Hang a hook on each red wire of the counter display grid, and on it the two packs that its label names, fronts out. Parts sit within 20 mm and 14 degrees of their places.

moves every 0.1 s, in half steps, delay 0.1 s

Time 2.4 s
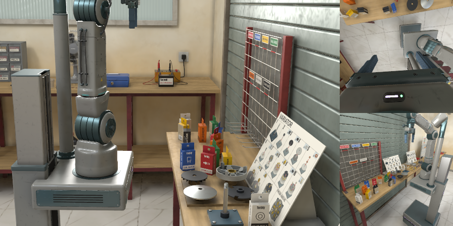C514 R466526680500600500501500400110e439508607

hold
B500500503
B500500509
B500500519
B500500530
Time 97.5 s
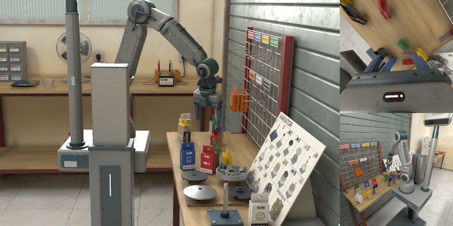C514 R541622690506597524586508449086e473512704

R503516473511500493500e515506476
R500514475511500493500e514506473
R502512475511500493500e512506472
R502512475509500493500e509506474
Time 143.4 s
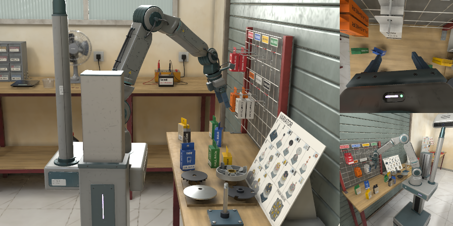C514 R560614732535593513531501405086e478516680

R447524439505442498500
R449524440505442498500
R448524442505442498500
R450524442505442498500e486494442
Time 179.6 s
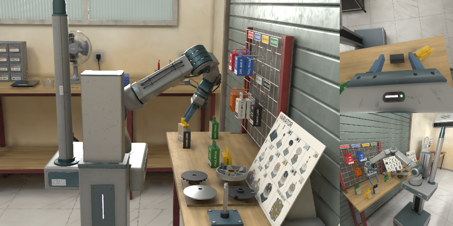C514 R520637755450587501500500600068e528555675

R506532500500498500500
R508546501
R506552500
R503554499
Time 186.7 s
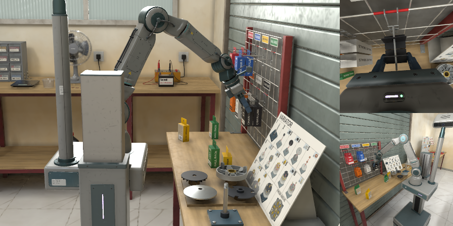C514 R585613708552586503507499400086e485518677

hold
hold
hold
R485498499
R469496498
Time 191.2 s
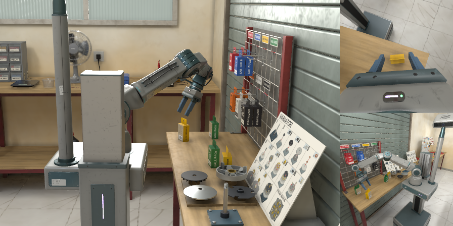C514 R517637779456587476453500588068e517566712

hold
hold
R500500500
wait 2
R508522503
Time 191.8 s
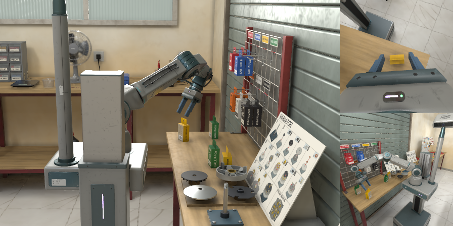C514 R517637780456586476453500588068e517566712

R513546505500502500500
R511564504
R506568500498500499497
R500560500
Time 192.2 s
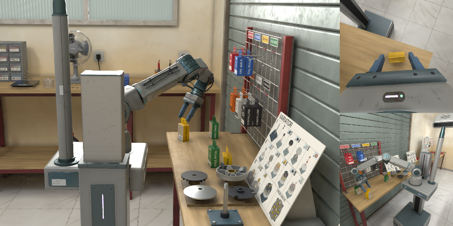C514 R519647780455586476453500588068e519572714

R499546502500500500497
R500524500
R501508498500500500497
hold
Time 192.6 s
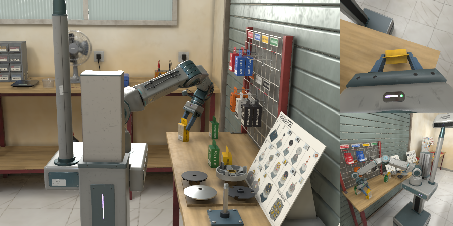C514 R519655780455586476453501588059e520576715

R500500500500500500497
hold
R500498500500500500497
hold
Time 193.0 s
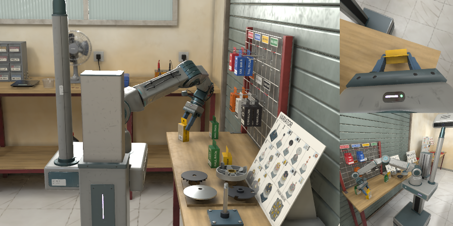C514 R519655780455586476453501588054e520576715

R500500500500500500497
hold
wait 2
R500476500500502500500
R501452498500506500500
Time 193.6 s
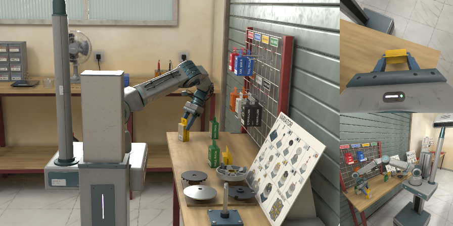C514 R519654780455586476454501589053e520575715

R505424491503516499500e505454468
R510410484500528500500e506444451
R516410478500544500500
R519424475500554500500
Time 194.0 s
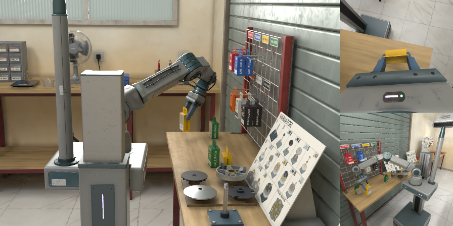C514 R521636777452586486472500596053e520563706

R523436472500558500500
R525444471499560502500
R527450471499562502500
R527452471500562500500
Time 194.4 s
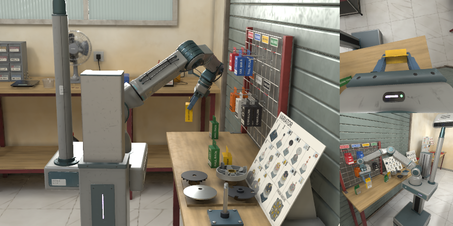C514 R526624771450586508516500599053e520550690

R527452471500562500500
R529452472500560500500
R531452473502560501500
R531454471502560501500
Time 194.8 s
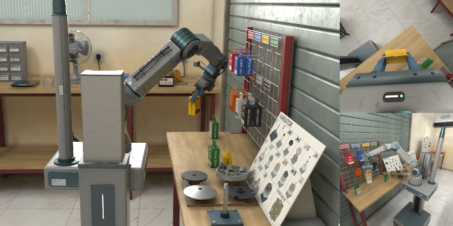C514 R532614766459586529558500582053e513537676

R532454469499562502500
R532454469499562502500
R532454469500560500500
R533454467500560500500
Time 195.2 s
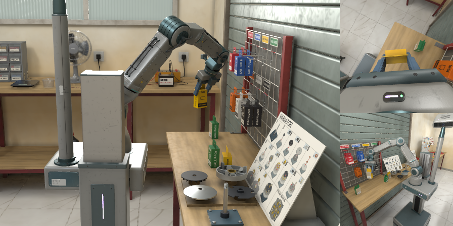C514 R539604759475586545588500548053e501526668

R533456467500562500500
R533456467500562500500
R533454467500560500500
R535454466500560500500
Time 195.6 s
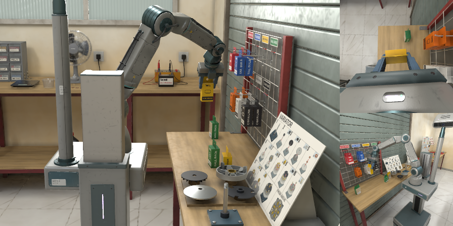C514 R546595752498586551600500505053e486517665

R536456464500562500500
R534454463500562500500
R532454463498560499500
R534454463500560500500
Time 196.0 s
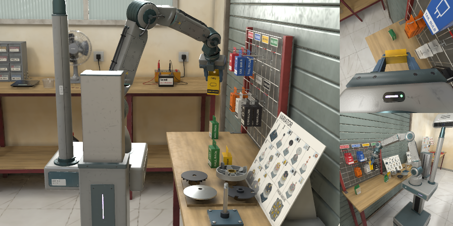C514 R553585744520586547592500461053e473512666

R535454461500562500500
R534454459500562500500
R532456458500562500500
R532456458499562502500
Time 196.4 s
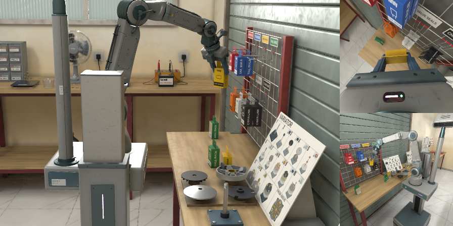C514 R560576735539586534566500424053e466510667

R534454459500562500500
R534456459500562500500
R532460463500558500500
R531466466500550500500
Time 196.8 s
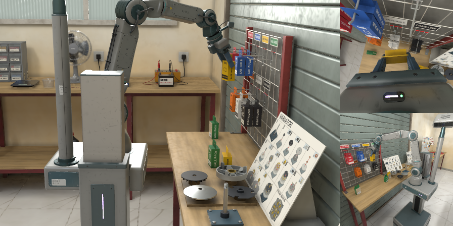C514 R567566727549586514527500404053e466511669

R529476476500536500500
R527486484500522500500e529508502
R517494493500512500500
R510498497
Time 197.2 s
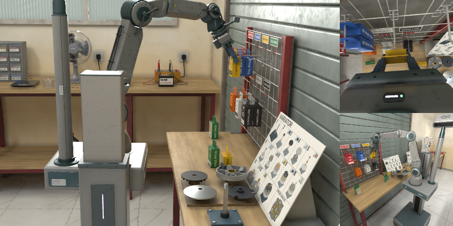C514 R573563723551586504508500400053e471512670

hold
hold
hold
R506504502
R513506507
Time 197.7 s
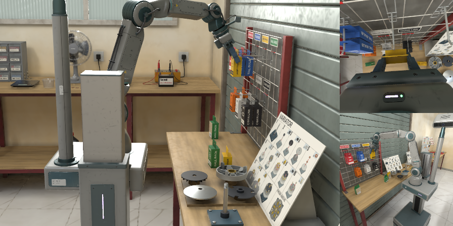C514 R573563723551586504508500400053e472512670

R521508507
R526508505
R527510503
R528512504
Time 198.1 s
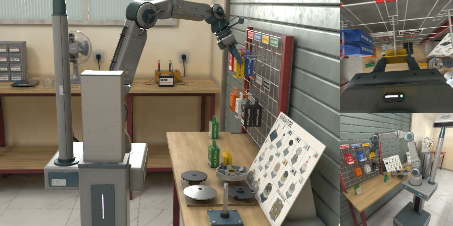C514 R578564724551586504508500400053e476514671

R537508504
R545504503
R550500503
R550500503
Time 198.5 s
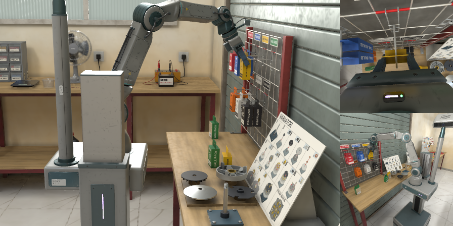C514 R586566725551586504508500400053e484517673

R541502504
R531506502
R515504501
hold
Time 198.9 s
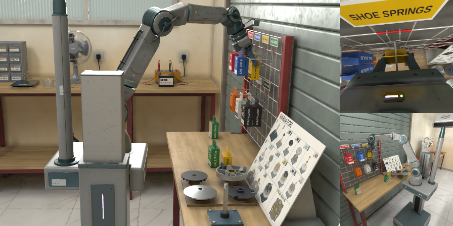C514 R594567726551586504508500400053e490520675

hold
hold
hold
R500500500500500500533
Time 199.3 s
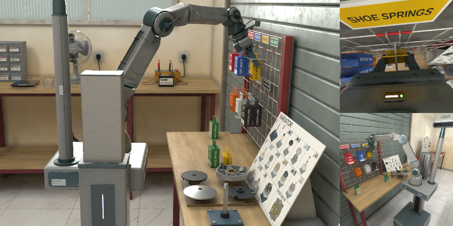C514 R594567726551586504508500400053e490520675

hold
hold
hold
hold
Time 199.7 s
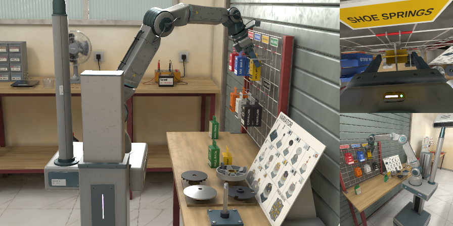C514 R594567726551586504508500400086e490520675

hold
R487496500
R471494498
R446492496
R434496494500498500500
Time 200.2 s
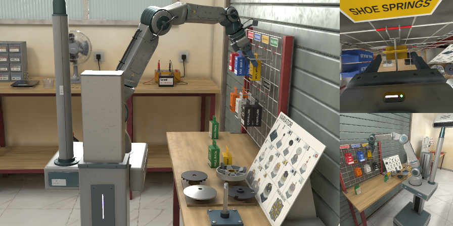C514 R588566725551586504508500400086e485517674

R438506489500490500500
R453520483500478500500
R462538474500462500500
R464552468500448500500
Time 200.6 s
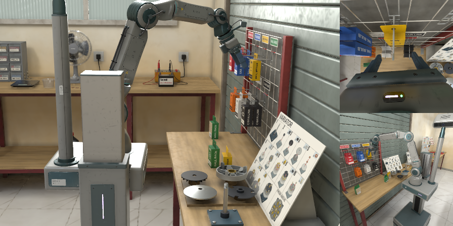C514 R577570722550586512524500403086e473512669

R465558467500442500500
R468560465498438499500
R471558467498436499500
R471554467499436502500
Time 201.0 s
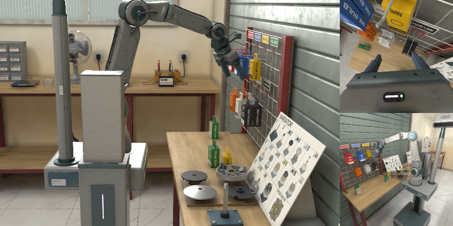C514 R570582715541586532563499422086e467511663

R473550469500436500500e517504470
R473548469500436500500e525506466
R473546467498436499500e533510467
R473544469498436499500
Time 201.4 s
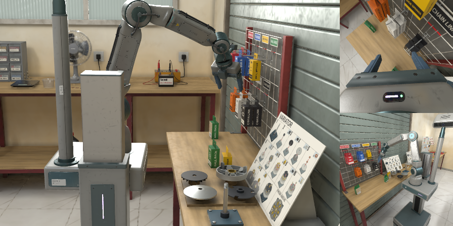C514 R564593708522586546591499458086e472512657

R475544470500436500500
R478542467500436500500
R480540466500436500500
R483540464498438499500
